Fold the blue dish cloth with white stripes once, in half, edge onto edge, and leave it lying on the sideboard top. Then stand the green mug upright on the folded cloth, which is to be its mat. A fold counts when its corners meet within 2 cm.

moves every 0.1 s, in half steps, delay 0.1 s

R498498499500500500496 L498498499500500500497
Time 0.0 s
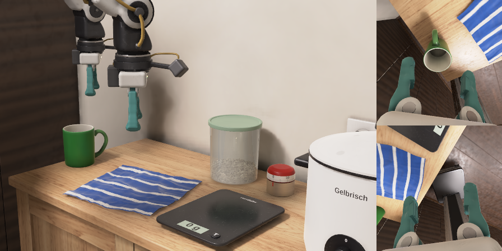C515 R476565494500600500505500400072e413474467 L441570591500600500505500400072e395465554

R496502502500496500500 L503500495500496500500
R493508507500490500487 L512506489501490498488
R486518517500482500500 L526512479502482497500
R479526527500474500491 L540520474502474497491
R474534535500466500500 L550526466503466495500
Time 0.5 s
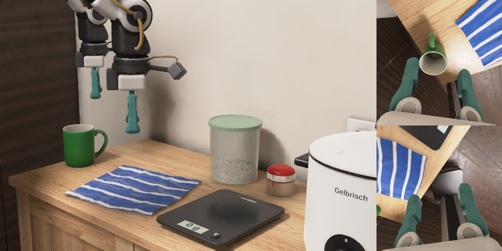C515 R475568497500600500513500401055e414475468 L444572589501600501513501401055e397466554

R472536541501462498490 L556530463503462495491
R472538541501460498500 L557530461503460495500
R473538540500462500490 L556528463503462495491
R473538537500462500500 L553528464504462493500
R475536536502462501496 L550528466504462493493
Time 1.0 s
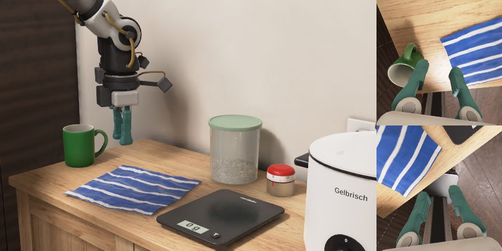C515 R469577507500600499544500410030e415478472 L458580580503600504544502410033e407471551

R474540535503460499500 L550532466503460492500
R475546536501460498500 L550534466502460494500
R475554536500460500500 L552542465503462495500
R477558535500462500500 L559552463503462495500
R479560532500462500500 L557558461503462495500
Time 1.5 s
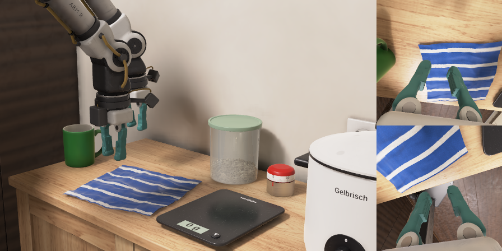C515 R463589517500600500572500430026e417485477 L471589572506600508571502430026e418479545

R479558527501464498500 L552558465504464493500
R483548522501468498500 L540548474503468495500
R484534516501478498500 L527534482503476495500
R492518509500488500500 L513518487502486497500
L504506493
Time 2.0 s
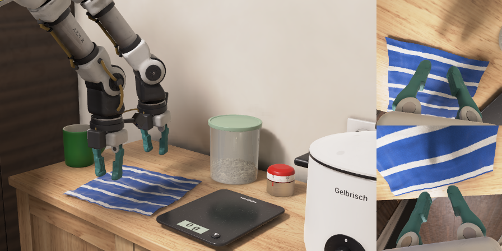C515 R459601523500600500587500450026e420493482 L482601566506599512587501451026e428492538

R498500499500498500500
hold
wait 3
R498498496 L497496498
R496496495
L497496498
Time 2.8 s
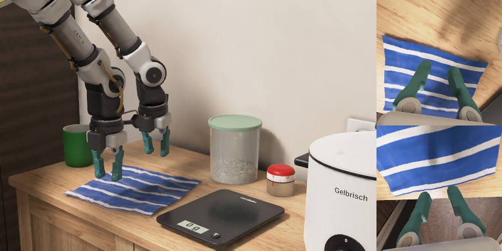C515 R459602523500600500588500452026e420494482 L482602565507599513588500452026e429493537

hold
hold
R498500499 L499498497
R498510499 L499510497
R498524499 L498524496
R500542500 L497542498
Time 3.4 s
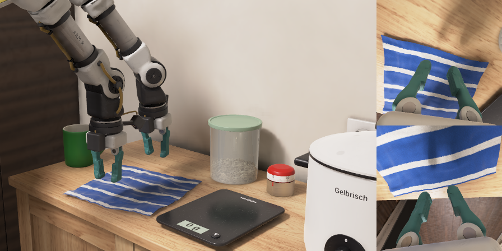C515 R459603523500600500588500452026e420495482 L482603565507599513588500452026e429494537

R500552500 L498550499
R501548498 L498548499
R501536498 L497536498
R499526497 L498526496
R497520498 L498518496
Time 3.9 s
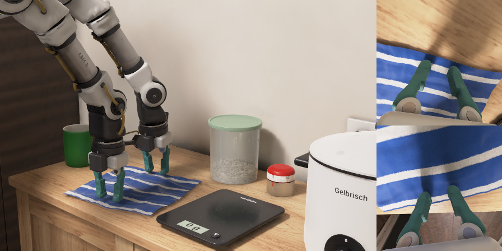C515 R459613523500600499588500452026e423503485 L482613565506599513588501452026e432501538

R497512498 L498510499
hold
L498502499
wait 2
R498504499 L498504499
R498506499
hold
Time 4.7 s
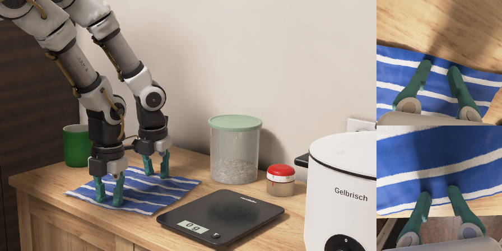C515 R459616523500600500588500452026e423505485 L482616565507599513588500452025e433504538

hold
R498506499500500500490 L498506499500500500490
R498506499500500500490 L498506499500500500490
R498508499500500500490 L498506499500500500490
R498506499500500500490 L498504499500500500490
R499506497500500500492 L498504499500500500492
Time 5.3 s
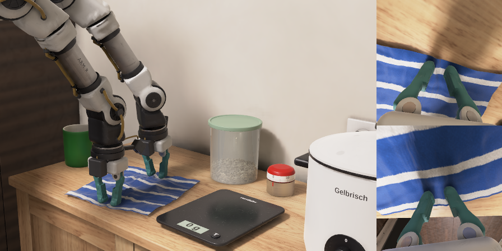C515 R459616523500600500588500452016e423505485 L482616565507599513588500452016e433504538

R499506497500500500492 L498504499500500500494
R498506499500500500492
L498502499500500500495
R498504499500500500495
hold
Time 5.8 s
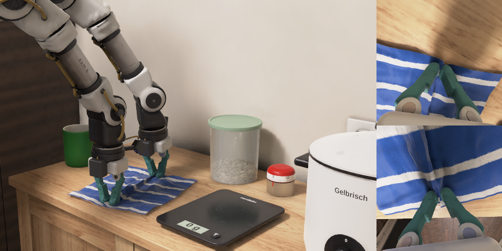C515 R459616523500600500588500452005e423506485 L482616565507599513588500452001e433504538

hold
hold
hold
hold
R498488496 L498486499
R501470496 L501468498
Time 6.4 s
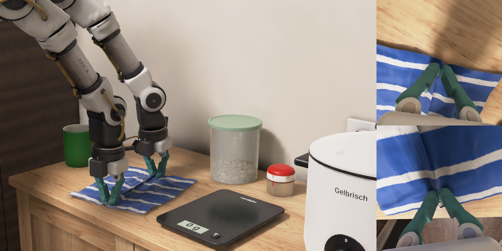C515 R459616523500600500588500452001e423506485 L482616565507599512588500452001e433504538

R514448490 L516446491
R527434482 L528432480
R540424474 L543424471
R547422469 L549422470
R553420468 L552420470
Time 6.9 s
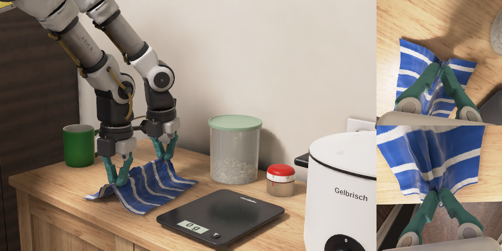C515 R466602519500600500588500452001e423498481 L489602561507599512588500452001e431497535

R548424472 L546424471
R522442486 L521444487
R492468502 L491470503
R462500518 L461500519
R448520527 L445522528
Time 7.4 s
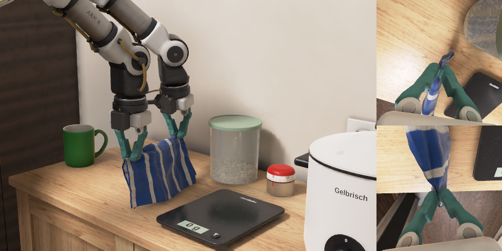C515 R471589516500600500588500452001e423490475 L494589558507599513588500452001e429493532

R437538532 L437540532
R436548534 L436548534
R433558535 L433556535
R433560535 L432558533
R432562533 L432560533
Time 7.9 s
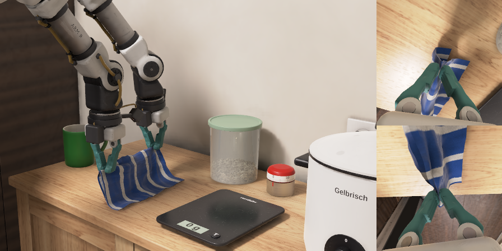C515 R457600525500600500588500452001e419492482 L479600567507599512588500452001e427490537

R434558533 L434558533
R439548529 L439548529
R449534526 L447534525
R455522520 L455520520
R464514517501500498517 L464512517500500500517
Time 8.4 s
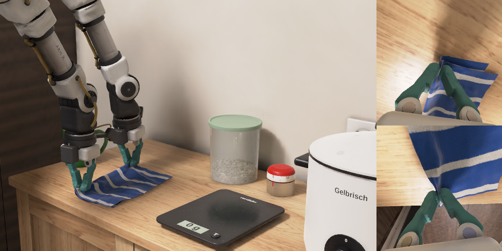C515 R442613532500600500588500452001e415499491 L465613575507599512588500452001e428493545

R477506509 L479506510
L491500503
R498498499
hold
hold
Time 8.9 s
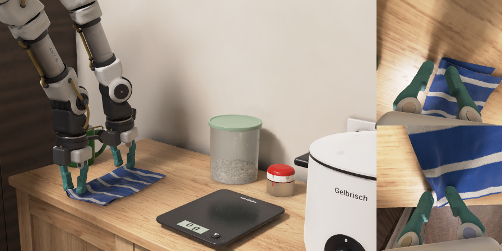C515 R439614534500600500588500452018e413500493 L461614577507599512588500452018e427493548

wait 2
R497480498 L497480498
R501462496500500500508 L493460500499500502507
R526450479503496499500 L481430504500504507500
R556454460503490499519 L466410508501508513519
R584460443504486498500 L453396512501512520500
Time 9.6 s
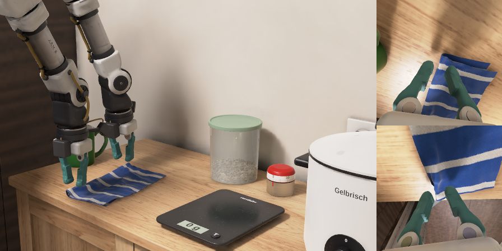C515 R440608533501600500588500452018e413496491 L460607577505599512587501451018e424488547

R593468437504486498526 L441398513500514524522
R598472433504486498500 L424422519499516526500
R600472434506486499511 L411448525500514524500
R599472436506484499500 L419476523499510519500
R597474435504484498509 L438492516500508514500
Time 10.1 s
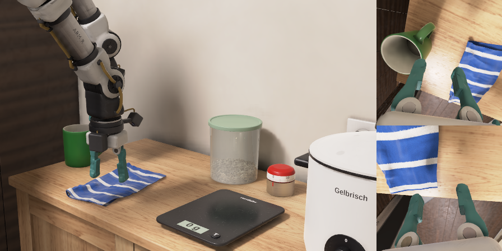C515 R462600519501600504593500463059e423492477 L445587581490599513579516441040e413474544

R593474437504486498500 L466500508
R588476441504488498504 L484500502
R571480452504490498500
R550486466502492497500
R524492482
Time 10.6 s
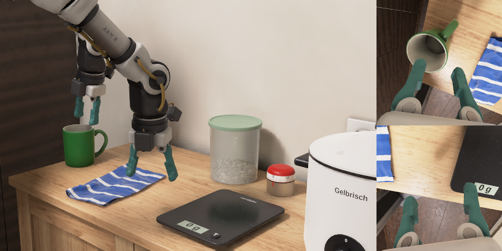C515 R485595505502600508597501474072e431496465 L437586584484598513576521439040e411472544

hold
hold
R497498498
hold
R497500508503502499497
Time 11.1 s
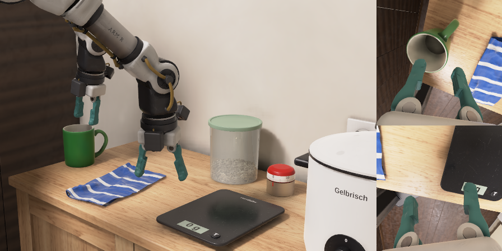C515 R488594503502600508597500476072e432497463 L437586584484598513576521439040e411472544

R497504527507504497500
R495508554512506496489
R493514582517510492500
R493518604523512491480
R491520617526514491500
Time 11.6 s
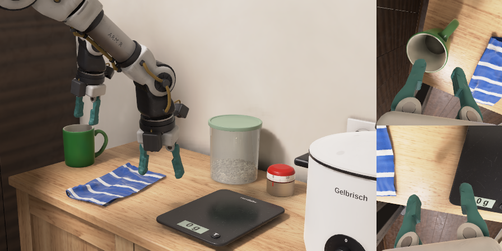C515 R487596515506598517596499471054e432499466 L437586584484598513576521439040e411472544

R493520618527514489491
R492520620527516489500
R493520621527516489491
R493520621527514489500
R492522615527514489493
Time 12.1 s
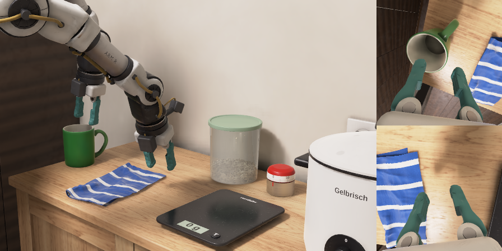C515 R486602544517592535591499459034e430511478 L437586584484598513576521439040e411472544

R493528604524514490500
R493538575518510491500
R495548540511506495500
R498548513
R500538500
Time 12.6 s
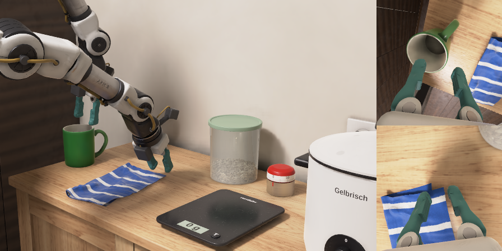C515 R485611563525585546588500452026e424530487 L437586584484598513576521439040e411472544

R499524497501500498492
R497510498
R491504499501500498484
R490506501
R487506501500500500475
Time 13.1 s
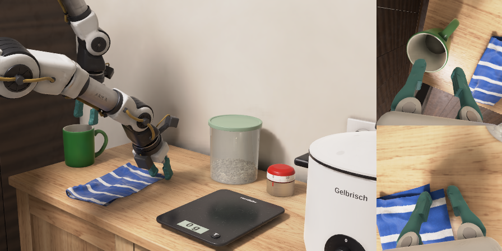C515 R485615564526585547587500451025e422538488 L437586584484598513576521439040e411472544

R487504501
R487502501
hold
hold
hold
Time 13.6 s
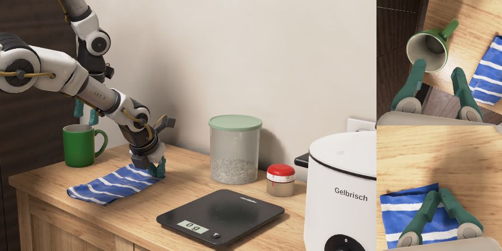C515 R483615565526584547587500451000e422536488 L437586584484598513576521439040e411472544

R493488500
R488476504
R482470517
R477478523
R482498519
R489514509500500500518
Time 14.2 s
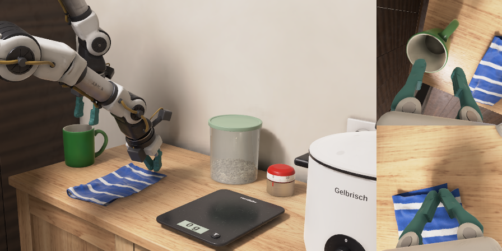C515 R481611568526585547587500451000e422531490 L437586584484598513576521439040e411472544

R494514501
hold
R498498496
hold
hold
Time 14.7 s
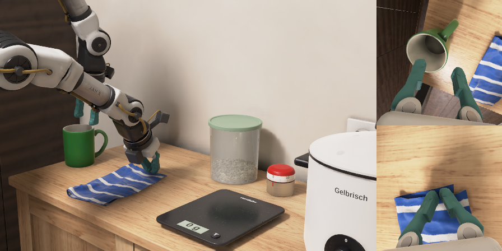C515 R479614569526585547587500451011e420535491 L437586584484598513576521439040e411472544

R498496496
R498482496
R497464493498498499505
R501448477494496501500
R503446449491494503509
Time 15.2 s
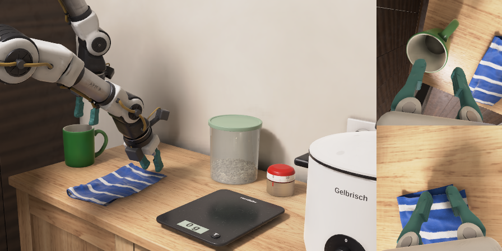C515 R479611569526585547588500452023e421531491 L437586584484598513576521439040e411472544

R507456418486492507500
R511470394480490508509
R513478384477488509500
R513480381476486510510
R513480381476486510500
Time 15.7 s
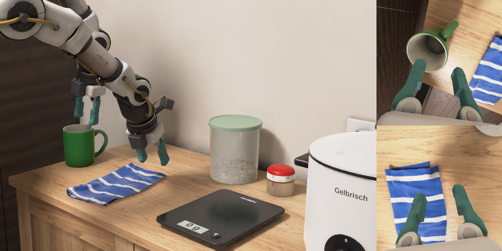C515 R481602552520590538590498457041e428511482 L437586584484598513576521439040e411472544

R513478381476486510509
R514478379477486509500
R514478379476488510508
R513480384477488509500
R513482391479488510504
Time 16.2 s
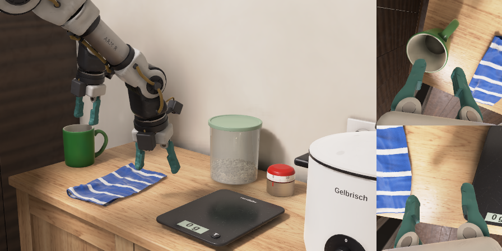C515 R485597521509597521595498469069e431501469 L437586584484598513576521439040e411472544

R510486413483490508500
R507488440487494505500
R502492468
R500496486497498501500
hold
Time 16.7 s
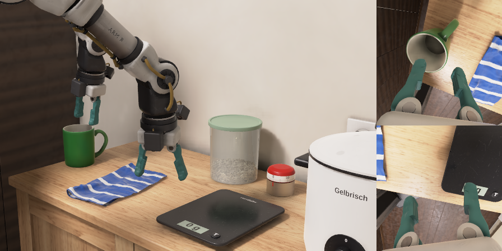C515 R488594503502600509597500476072e432497463 L437586584484598513576521439040e411472544

hold
hold
L513498492
L530498484
L557498473
L575498464
